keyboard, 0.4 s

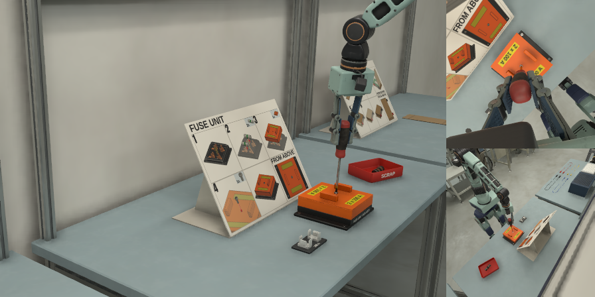R 322 388 1446, -4 99 12, 95 0 33, 28. Base. Camera 610, 1 29 96, 100 -2 0

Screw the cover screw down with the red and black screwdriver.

> a5 k5 e48 j1 x9
